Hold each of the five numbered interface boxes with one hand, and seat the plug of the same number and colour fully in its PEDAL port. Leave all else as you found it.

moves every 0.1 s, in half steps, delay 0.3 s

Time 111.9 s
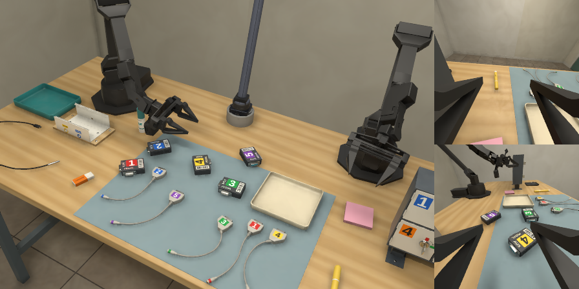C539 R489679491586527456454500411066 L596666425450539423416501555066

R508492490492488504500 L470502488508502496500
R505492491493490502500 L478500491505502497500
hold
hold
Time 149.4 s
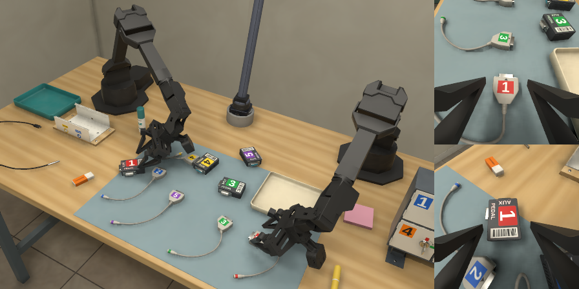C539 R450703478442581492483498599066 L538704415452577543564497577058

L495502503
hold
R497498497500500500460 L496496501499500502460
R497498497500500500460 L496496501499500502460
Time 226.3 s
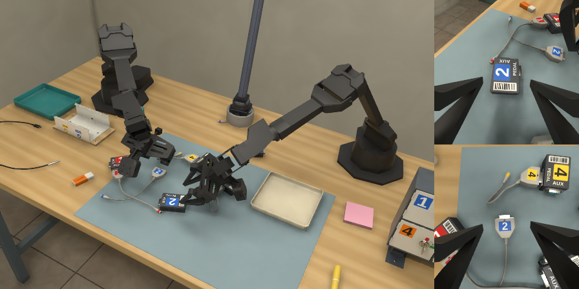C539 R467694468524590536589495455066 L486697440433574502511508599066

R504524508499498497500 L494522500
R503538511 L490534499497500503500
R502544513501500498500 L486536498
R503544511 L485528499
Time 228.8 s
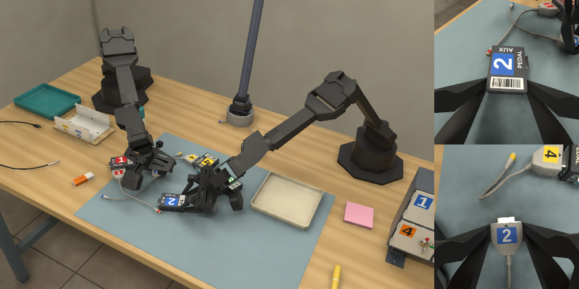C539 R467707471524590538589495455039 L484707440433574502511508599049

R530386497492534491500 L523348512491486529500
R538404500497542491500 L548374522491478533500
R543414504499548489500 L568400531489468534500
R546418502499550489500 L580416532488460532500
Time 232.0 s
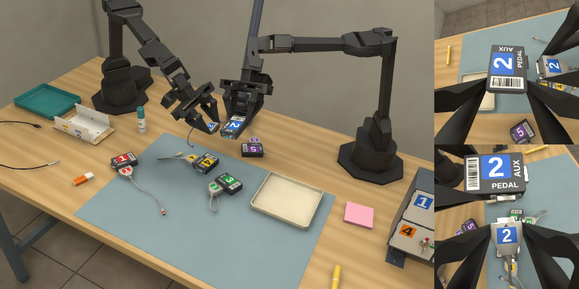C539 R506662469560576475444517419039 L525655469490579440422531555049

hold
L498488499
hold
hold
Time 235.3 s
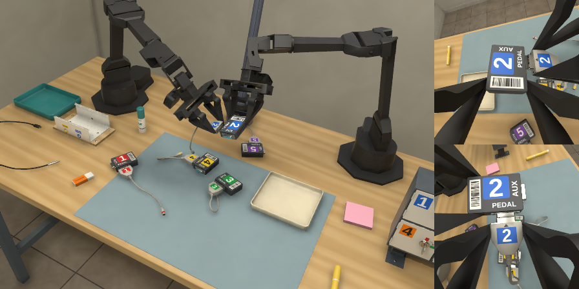C539 R509659466563574477446521419039 L525655469490579440422532555049

hold
R516452497488498492500 L490492518501512503500
R525424495480498485500 L482494534504520501500
R528414497476494484500 L480496542506526500500
R532412498474494483500 L479498546507530498500
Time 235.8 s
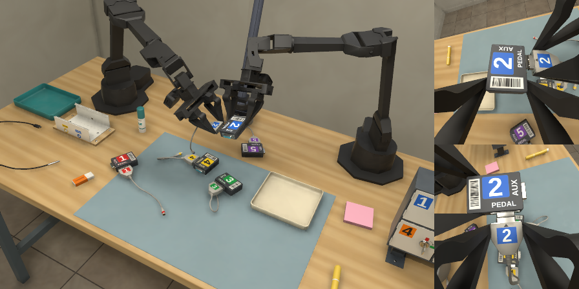C539 R509659466562575477445521419039 L525655469490579440422532554049

R532412500478494482500 L480500548
hold
R530416504487502481500 L479502550508518502500
R530420504490508480500 L479504550508514502500
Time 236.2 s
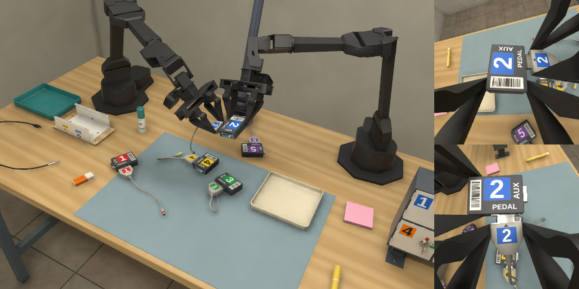C539 R509658466563574476447517417039 L525655469489579440424532556049

R530420504492508480500
R530420504489504482500
R530422506484496484500 L479506552508522501500
R529422507480490485500 L479508552509526499500
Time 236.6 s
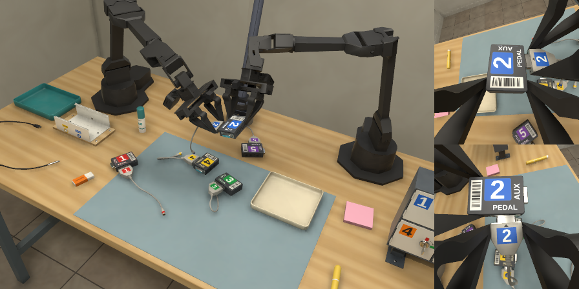C539 R510658465563574475447517417039 L525654468489579440424532557049

R529422507480488485500 L479508552509528499500
L479508552
R531424508487496483500 L479506552507524498500
R531428508490500484500 L482504549507518498500
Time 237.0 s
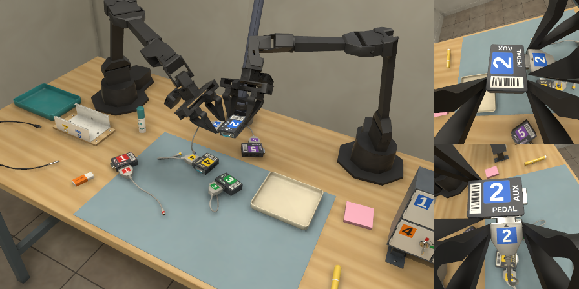C539 R510657465563573474446517418039 L525654469488579440424532557049

R525440506494504487500 L489496534504510501500
R517456506497506491500 L496488520503502503500
R509470505498504493500 L502484507501496504500
R501480504499504496500 L508480494500492506500
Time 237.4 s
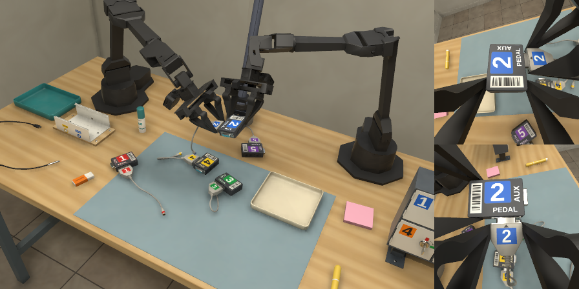C539 R510657465564573474448516416039 L525654469487579440425531558049

R497482503501502498500 L507480492499490508500
hold
L506480489
R496482501
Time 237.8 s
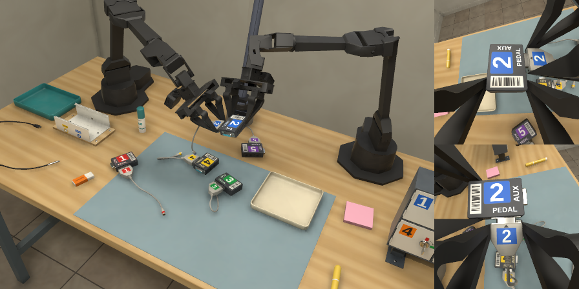C539 R510657465564573474447517417039 L525654469488579440424532557049

hold
R496482501497502497510
R498478499497502497508 L504478493498496506500
R499476497 L501478498499502504500
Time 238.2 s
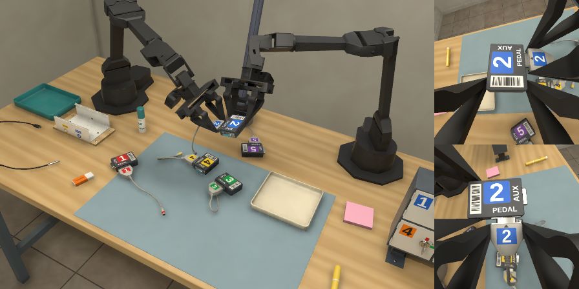C539 R510657465563573474446518417039 L525654469489580441423531556049

R501472498 L499478502
R498466499495500496500
R482436509491500495500
R464404520489500494500 L499478502
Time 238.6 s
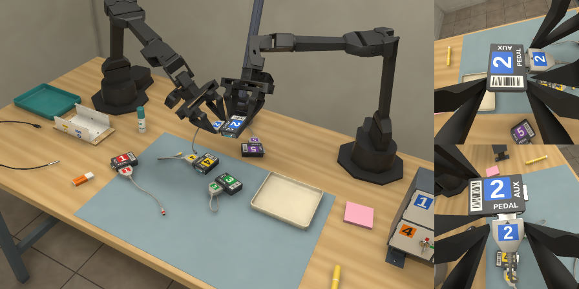C539 R510657465563573475446518418047 L526654469489580440423531555049

R439382531487502494500
R417376540485506493500 L499480502498502508500
R396398548481514494500 L492484506496510513500
R381426554478522497519 L482492511493520521500
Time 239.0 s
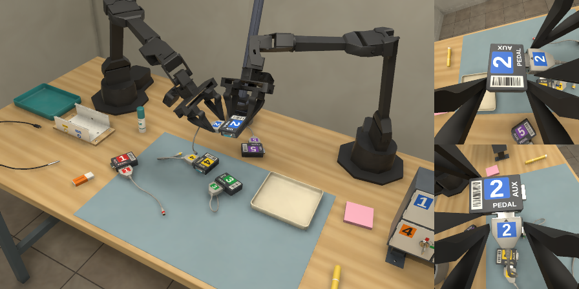C539 R508655466563573475446518418047 L526654469489580440423531556049

R370454563475526498500 L472506514489530526500
R366476570475528500500 L467512519488538530500
R363492571475528500500 L462518519488544532500
R368502568477528501500 L458524520489546532500
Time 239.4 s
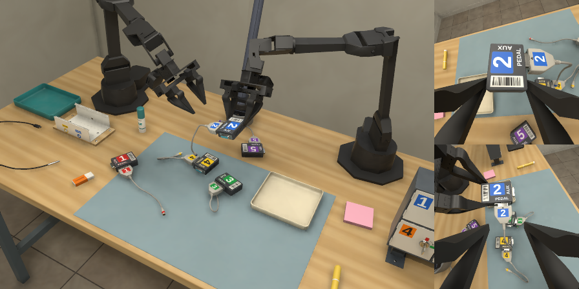C539 R493646473561572466441513421053 L524657470484578440426531560049

R391502557479524499500 L456536519491546527500
R418496545484518499500 L456548517491546522500
R448490529488512498500 L454548519493548521500
L450548517494548519500
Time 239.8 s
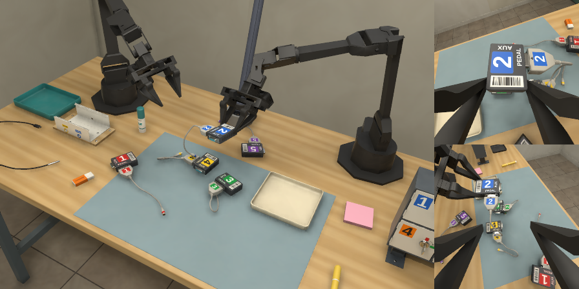C539 R473648483554569452429505429066 L518666472462571441437526573049

L448548519496550518500
L448548519498550514500
R495478503492502498500 L450544519500550513500
L448540519501550511500
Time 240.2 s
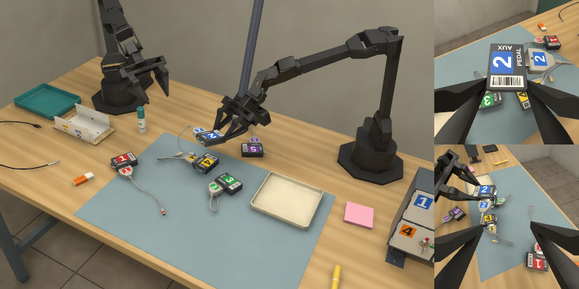C539 R466650487550568446425503434066 L510674475441564451454524586049

L443532519503552509500
L441526519504552508500
L439522518504552506500
L437516517505550504500
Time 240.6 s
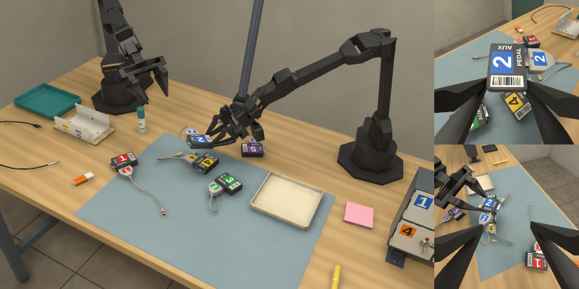C539 R465651487550568446425503434066 L502682479426560469477521595049

L434512516504550501500
L431510517504550499500
L429510519504550495500
L429510519501550490500
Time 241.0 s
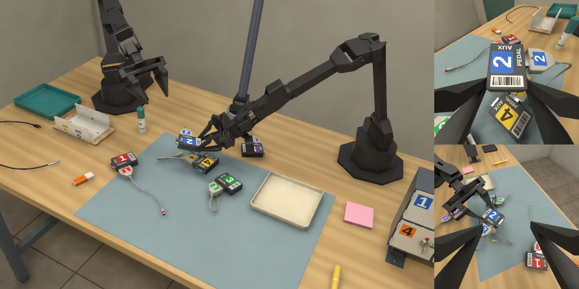C539 R465651487550568446425502434066 L494688482420560492504518598049

L427512518500550487500
L427510516498548487500
L427510518497548484500
L426508520495546482500
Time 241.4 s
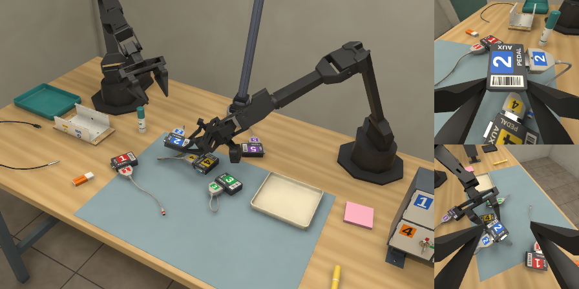C539 R465651487550568446425502434066 L484692485424563515530514594049

L429508525494544481500
L435510525491540482500
L448516523490532486500
L463522522490522491500
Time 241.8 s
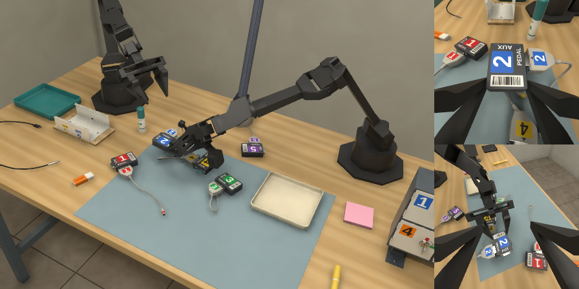C539 R465651487550568446425502434066 L473696489437571533555510583049

L474524517
L479522512
L482512509
L487504506500502506511
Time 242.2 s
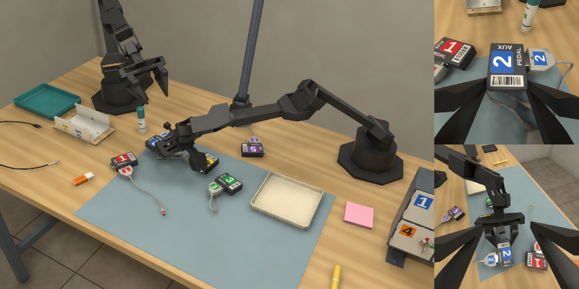C539 R465651487550568446425502434066 L466702492450578539568508572049

L490494505
L490488505500500506500
L494488504
hold
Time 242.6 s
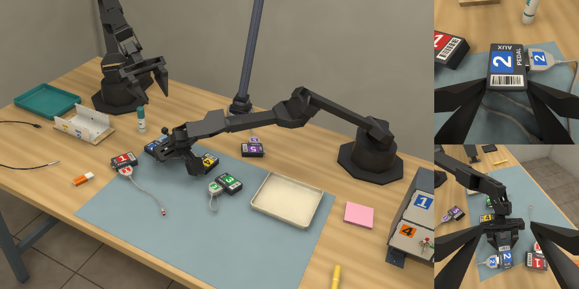C539 R465651487550568446425502434066 L465707493451578539570508571055

hold
hold
hold
hold
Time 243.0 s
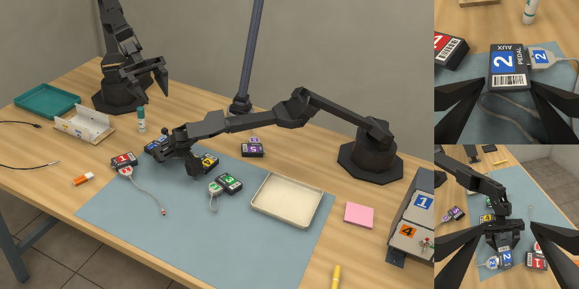C539 R465651487550568446425502434066 L464708493451578539570509571060

hold
L496434492499500508500
L499390485499500510500
L506352483
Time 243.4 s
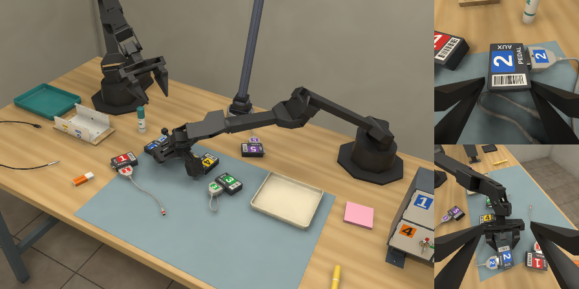C539 R465651487550568446425502434066 L464708493451578539570509571060

L511316485498498514500
L520300498
L530306510499500515506
L533328515
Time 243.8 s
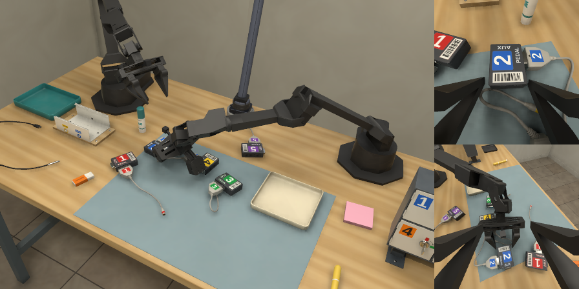C539 R465651487550568446425502434066 L466703492452579539570507571060

L529354514
L520386511499500510500
hold
hold
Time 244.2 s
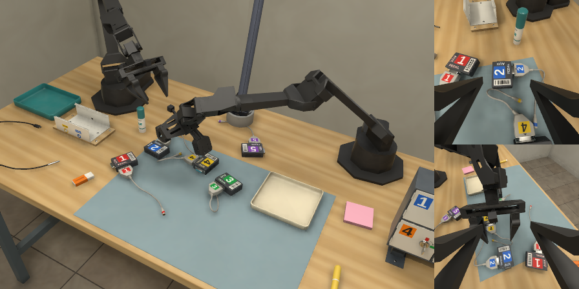C539 R465651487550568446425502434066 L470684493451578539569509571066

hold
hold
hold
hold
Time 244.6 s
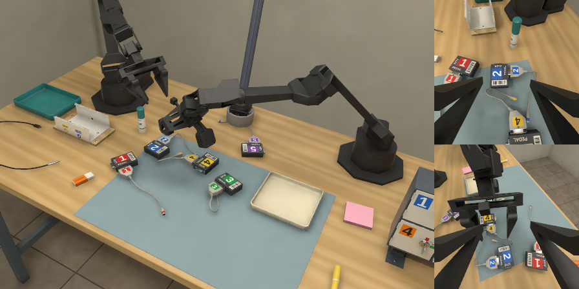C539 R465651487550568446425502434066 L472680493451578538569509571066

hold
hold
hold
hold
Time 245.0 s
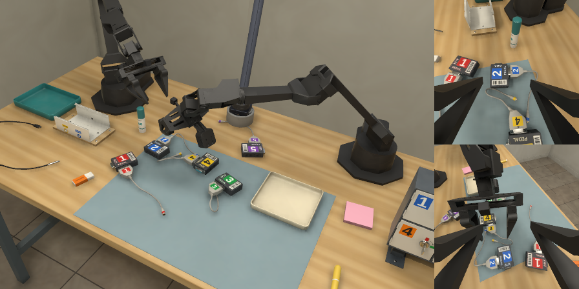C539 R465651487550568446425502434066 L472680493451578538569509571066

hold
hold
hold
hold
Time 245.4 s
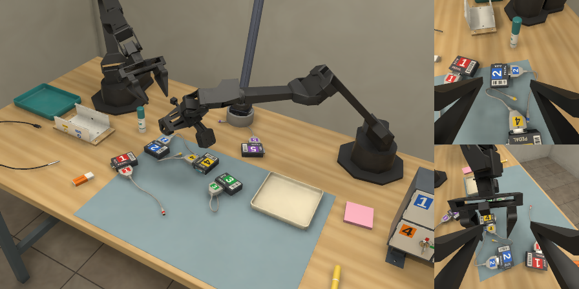C539 R465651487550568446425502434066 L472680493451578538569509571066

done
